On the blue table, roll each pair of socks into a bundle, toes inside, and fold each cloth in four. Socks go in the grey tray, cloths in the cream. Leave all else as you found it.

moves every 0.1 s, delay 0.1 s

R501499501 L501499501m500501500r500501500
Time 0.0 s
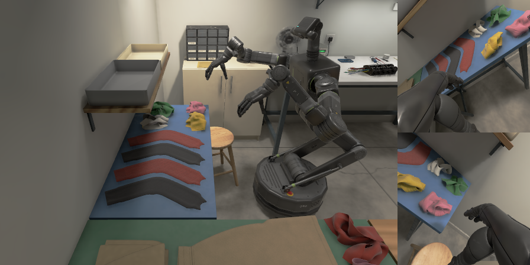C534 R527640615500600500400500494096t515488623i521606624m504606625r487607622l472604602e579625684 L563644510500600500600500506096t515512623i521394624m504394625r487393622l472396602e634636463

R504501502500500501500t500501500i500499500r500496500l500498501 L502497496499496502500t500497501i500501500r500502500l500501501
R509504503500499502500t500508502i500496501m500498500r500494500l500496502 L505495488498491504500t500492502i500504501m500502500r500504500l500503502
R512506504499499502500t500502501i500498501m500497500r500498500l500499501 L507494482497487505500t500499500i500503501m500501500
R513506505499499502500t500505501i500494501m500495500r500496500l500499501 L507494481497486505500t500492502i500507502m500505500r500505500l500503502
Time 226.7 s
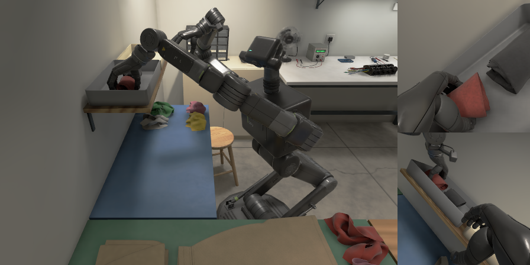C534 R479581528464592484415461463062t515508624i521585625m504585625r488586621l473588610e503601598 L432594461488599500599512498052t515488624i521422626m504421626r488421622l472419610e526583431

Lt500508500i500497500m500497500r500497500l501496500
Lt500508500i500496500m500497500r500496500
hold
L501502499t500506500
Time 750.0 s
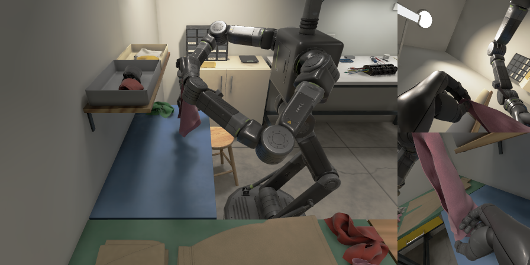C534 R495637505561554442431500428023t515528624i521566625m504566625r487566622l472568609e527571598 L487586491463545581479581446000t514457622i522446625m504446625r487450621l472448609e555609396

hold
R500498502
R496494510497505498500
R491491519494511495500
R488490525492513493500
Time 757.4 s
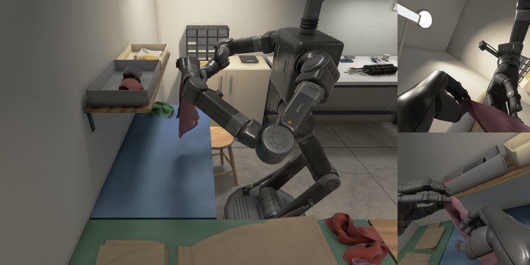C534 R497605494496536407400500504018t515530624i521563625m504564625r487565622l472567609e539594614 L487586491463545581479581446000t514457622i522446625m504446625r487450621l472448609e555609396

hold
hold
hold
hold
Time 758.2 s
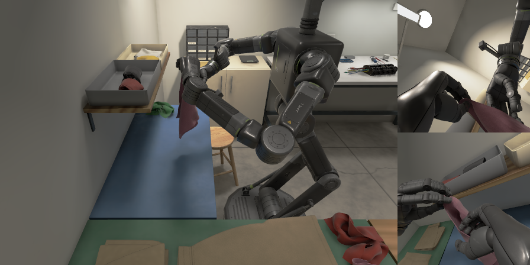C534 R497605493496536407400500504018t515530624i521563625m504564625r487565622l472567609e539594614 L487586491463545581479581446000t514457622i522446625m504446625r487450621l472448609e555609396

R501519501496500501500t500501500r500498500l500497500e508519501
R501524502495500500500m500499500r500499500l500499500
R500523501495500500500m501500500r500499500l501499500
R500523501496500500500i500499500m500499500
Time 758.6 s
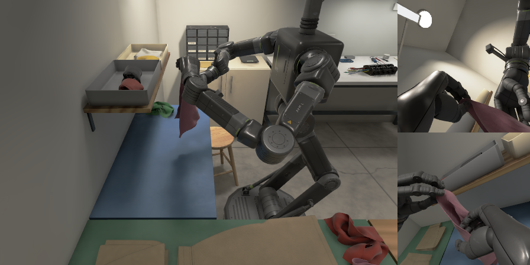C534 R497611494496532405400500504018t515531624i521563625m504564625r487563622l472565609e542601614 L487586491463545581479581446000t514457622i522446625m504446625r487450621l472448609e555609396

R501523501496500501500
R501521503497499501500
R501520504
R501518505500498500500
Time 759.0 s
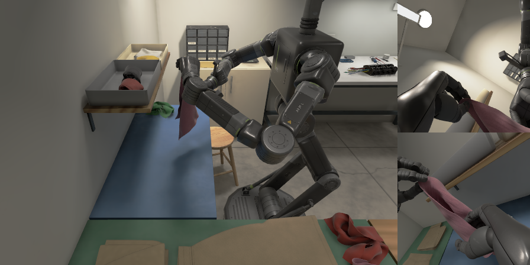C534 R497622494497527404400500503017t515531624i521563625m504563625r487563622l473565609e548612613 L487586491463545581479581446000t514457622i522446625m504446625r487450621l472448609e555609396

R501519505e506506502
R500519505500498500500
R501518504500498500500
R501510503
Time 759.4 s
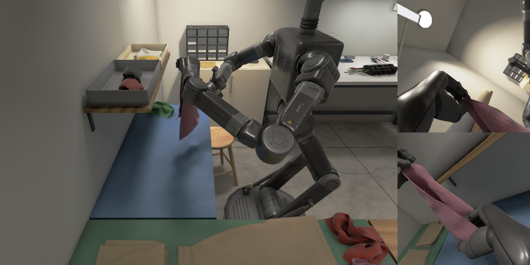C534 R496630496499527404400500501017t515531624i521562625m504563625r487563622l473565609e551615614 L487586491463545581479581446000t514457622i522446625m504446625r487450621l472448609e555609396

hold
R501499500
hold
hold
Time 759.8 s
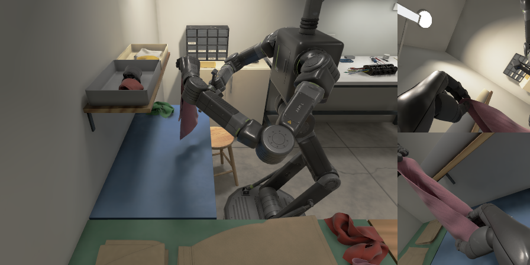C534 R496633497500527404400500500016t515531624i521562625m504563625r487563622l473565609e552617614 L487586491463545581479581446000t514457622i522446625m504446625r487450621l472448609e555609396

hold
hold
hold
hold
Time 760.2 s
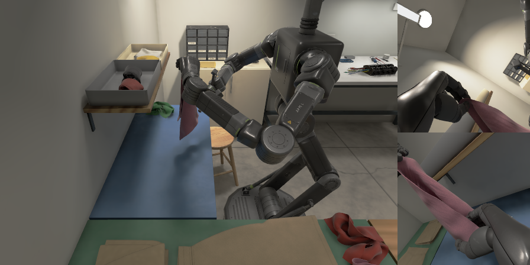C534 R496633496500527404400500500016t515531624i521562625m504563625r487563622l473565609e552617614 L487586491463545581479581446000t514457622i522446625m504446625r487450621l472448609e555609396

hold
hold
R500500504500495500500
R499501507500490500500i500501500m500501500r500501500l500501500
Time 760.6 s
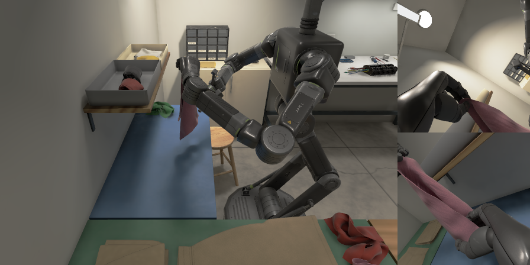C534 R497633496501527404400500499016t515531624i521562625m504563625r487563622l473565609e552617614 L487586491463545581479581446000t514457622i522446625m504446625r487450621l472448609e555609396

R498501509500488500500
R498501509500488500500
R498500508500488500500
R498500508500488500500t500499500
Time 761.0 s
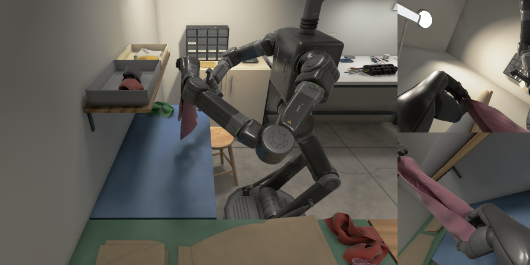C534 R496634499516527405401500484017t515531624i521563625m504563625r487564622l473566609e549609617 L487586491463545581479581446000t514457622i522446625m504446625r487450621l472448609e555609396

R498501508500489500500
R499501508500489500500
R500500505
hold
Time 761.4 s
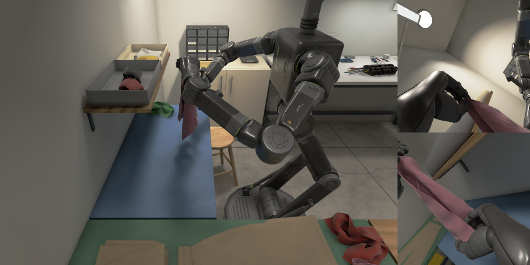C534 R495635503533526409406500466018t515530624i521563625m504564625r487564622l473566609e545601617 L487586491463545581479581446000t514457622i522446625m504446625r487450621l472448609e555609396

hold
hold
hold
hold
hold
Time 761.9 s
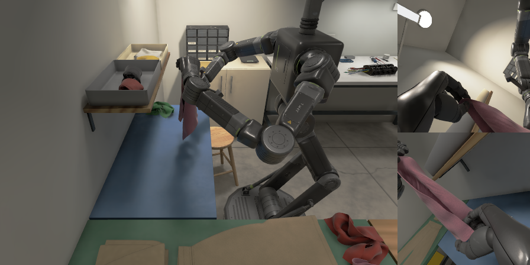C534 R496635503533526409406500466018t515530624i521563625m504564625r487564622l473566609e544601617 L487586491463545581479581446000t514457622i522446625m504446625r487450621l472448609e555609396

hold
hold
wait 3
R499500504t500502500i500499500m500499500r500499500l500499500
R498501507t500505499r500494500l500494500
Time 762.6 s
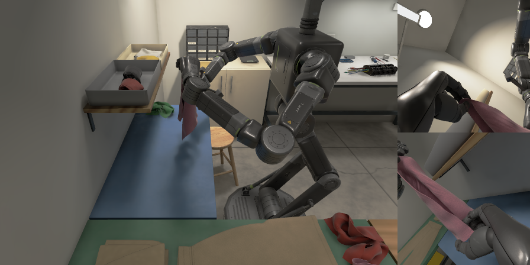C534 R495635503533526409406500466018t515530624i521563625m504563625r487564622l473566609e544601617 L487586491463545581479581446000t514457622i522446625m504446625r487450621l472448609e555609396

R498501505t500502500m500498500r500497500l500498500
R499499501500499500500t500502500m500499500r500495500l500495500
R499499499t501506498i500497499m500498499
R499499499t500504500i500496500m500495500r500497500
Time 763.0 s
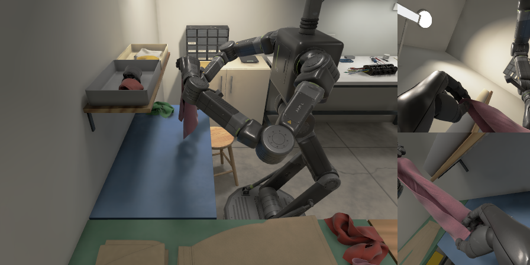C534 R494635505534526410406500465014t515533624i521562625m504562625r487559622l473561609e544600617 L487586491463545581479581446000t514457622i522446625m504446625r487450621l472448609e555609396

R499499499
R499498500i500497500m500496500r500496500l500496500
R499498500t500503500i500496500m500495500r500494500l500495500
R499499499t500504500i500496500m500495500r500494500l500495500
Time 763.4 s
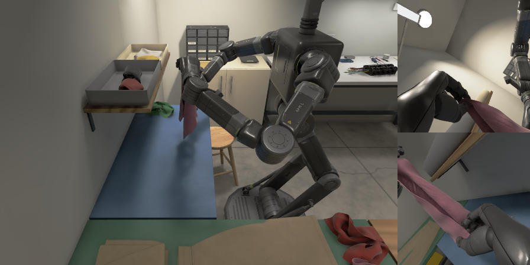C534 R493635505534526410406500465006t515537624i521558625m504557625r487555622l472558609e544600616 L487586491463545581479581446000t514457622i522446625m504446625r487450621l472448609e555609396

R500499499i500496500m500495500r500494499l500494500
Rt500503500i500496500m500495500r500495499l500495500
Rt500504500i500496500m500495500l500495500
Rt500505500i500495500m500495500
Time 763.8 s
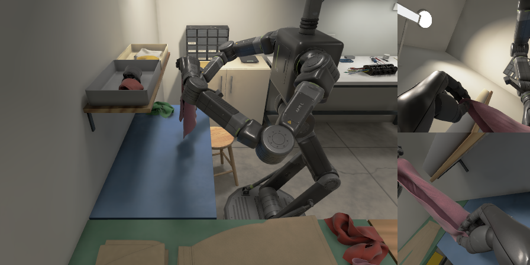C534 R493635504534526410406500465000t515539625i521554626m504551626r487548621l472551610e543600616 L487586491463545581479581446000t514457622i522446625m504446625r487450621l472448609e555609396

Rt500506499i500494499
Rt500503499i500493498
Rt501510497i499494498m501496498
Rt501515495i499492497m501494497
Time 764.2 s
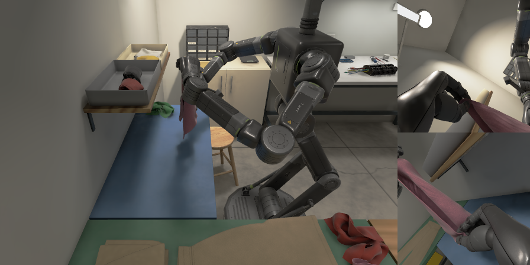C534 R493635504534526410406500465000t515538626i522552626m503549627r487547621l472549609e543600616 L487586491463545581479581446000t514457622i522446625m504446625r487450621l472448609e555609396

Rt502520493i499490496
Ri499490496m501494497
hold
hold
hold
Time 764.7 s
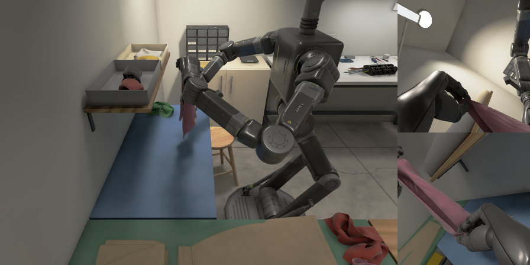C534 R493635504534526410406500465000t515540625i522552626m504549627r487547621l472549609e543600616 L487586491463545581479581446000t514457622i522446625m504446625r487450621l472448609e555609396

hold
hold
hold
R501497503502501501500 L502501498497496499500
R500494507504502502500 L503502496494492497500
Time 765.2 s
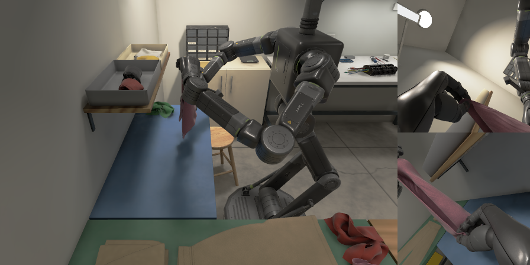C534 R493635504534526410406500465000t515540625i522552626m505549627r487547621l472549609e543600616 L487586491463545581479581446000t514457622i522446625m504446625r487450621l472448609e555609396

R500492508504502502500 L504502496493490497500
R500493508504502501500 L504502496492490497500
R500494507505502501500 L503503496492490497500
R500494507505502502500 L502503496492490497500
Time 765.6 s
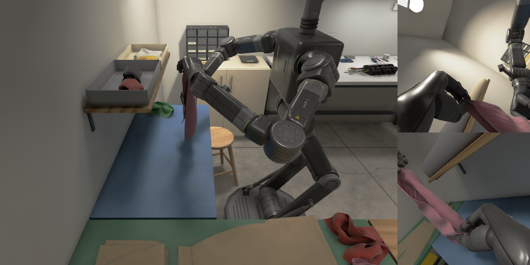C534 R492633508530533411405500468000t515540625i522552626m505549627r487547621l472549609e544595619 L487588489454556569492575434000t514457622i522446625m504446625r487450621l472448609e559602389

R500493508504502502500 L503503497492490496500
R500493508504502501500 L503502497492490497500
R500493507505501501500 L503502496492491497500
R500493507505501502500 L503503496492491496500
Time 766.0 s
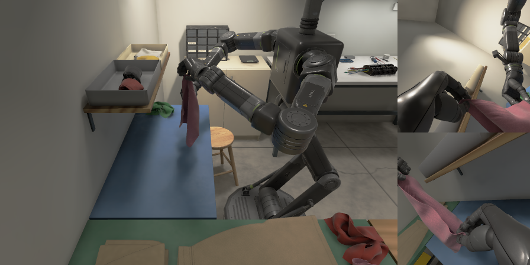C534 R492631511527539412404500471000t515540625i522552626m505549627r487547621l472549609e544588621 L488590487448564556504568426000t514457622i522446625m504446625r487450621l472448609e561589384

R500493507505502502500 L503503496492490496500
R500494507504502501500 L503503496493490497500
R501494507504502501500 L503503496493490497500e500486500
R501493507505502502500 L503504497492490496500e498493500
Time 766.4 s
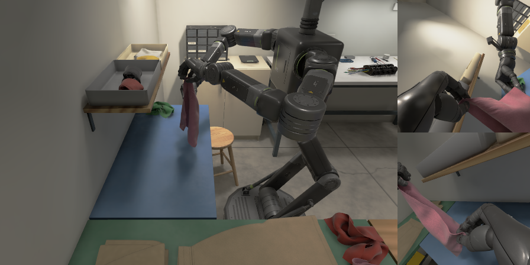C534 R491629514524546415404500473000t515540625i522552626m505549626r487547621l472549609e544580622 L488593484444573539520557420000t514457622i522446625m504446625r487450621l472448609e562577382

R500492507507502502500 L502504497494489494500
R500492506508503502500 L501507497497487492500
R499490505508503503500 L501506496499487491500
R499491506509503502500 L502507496499487491500
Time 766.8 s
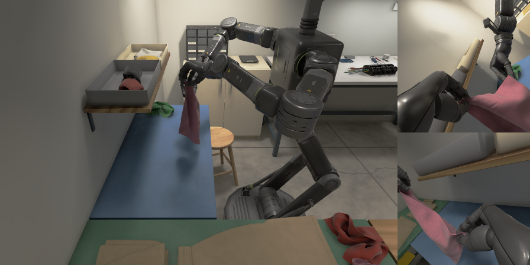C534 R491626517519555419403500477000t515540625i522552626m505549626r487547621l472549609e543570622 L489596482447581524539549422000t514457622i522446625m504446625r487450621l472448609e561576382

R499491506509503502500e499469493 L502507496499487491500
R499491506509503503500e500472493 L502507497499487491500
R500492506509503502500e501474493 L502508497498487491500
R500491506509503502500e502474493 L501508497498488492500
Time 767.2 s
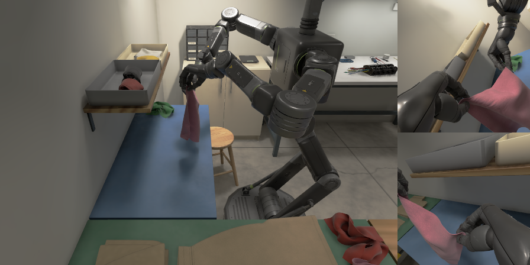C534 R490623520513566426402499482000t515540625i522552626m505549626r487547621l472549609e543557619 L489600480455588513559541431000t514457622i522446625m504446625r487450621l472448609e558576384

R500491505509503502500e502475492 L501508497499488492500
R499491505508504503500e502473490 L502507497499487491500
R500492505508504503500e502473488 L502508496498487491500
R500491505509503502500e503475488 L501508496498487491500
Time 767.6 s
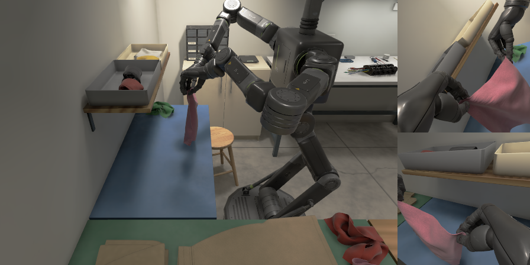C534 R489620523506575435401497487000t515540625i522552626m505549626r487547621l472549609e544547616 L490604478465594504576531443000t514457622i522446625m504446625r487450621l472448609e553576388

R500492504510503501500e502477486 L500508498501487492500
R501494502510503501500e500479485 L499507499503487493500
R501495501510503501500e500481484 L499506499503487493500
R501495500510503501500e500483485 L499506499503486493500
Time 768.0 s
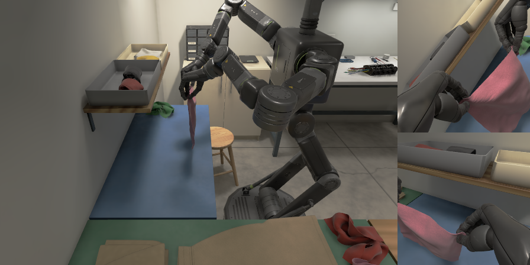C534 R488618524502584446400497492000t515540625i522552626m505549626r487547621l472549609e545537610 L490608477476597500589522460000t514457622i522446625m504446625r487450621l472448609e548576391

R502495501510503501500e500485485 L499507499503486494500
R502494501510503502500e500486486 L499507499503487494500
R502495501509503502500e500489487 L499507500504487494500
R501495500509503501500e499492488 L499507499504487494500
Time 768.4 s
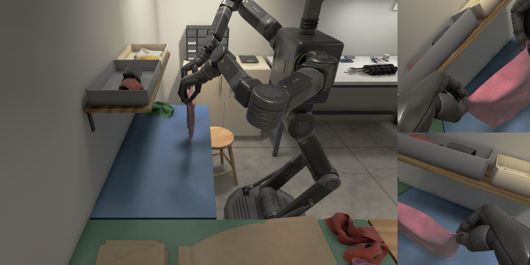C534 R488617525499590457400496495000t515540625i522552626m505549626r487547621l472549609e545530604 L489611476485599501596515477000t514457622i522446625m504446625r487450621l472448609e545577395

R501495500510503501500e498494489 L499506499503486493500
R501495500510503501500e498494492 L499506499503487494500
R502496501 L500503500502492497500
L501501500
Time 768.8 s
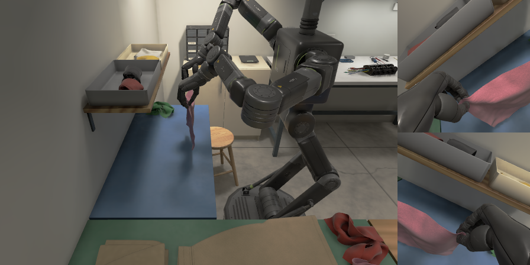C534 R488615526495596472400495499000t515540625i522552626m505549626r487547621l472549609e544527600 L488615476494600505600506499000t514457622i522446625m504446625r487450621l472448609e542578398

hold
R501499500
hold
hold
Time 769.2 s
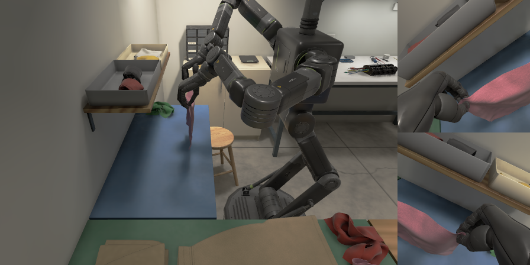C534 R488615526495596472400495499000t515540625i522552626m505549626r487547621l472549609e544527599 L489615476494600505600506500000t514457622i522446625m504446625r487450621l472448609e541578399

hold
hold
hold
hold
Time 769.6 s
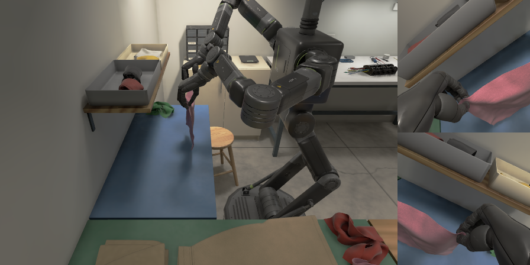C534 R488615526495596472400495499000t515540625i522552626m505549626r487547621l472549609e544527599 L488615476494600505600506500000t514457622i522446625m504446625r487450621l472448609e541578399

hold
hold
hold
R503500501 L503499500500500499500
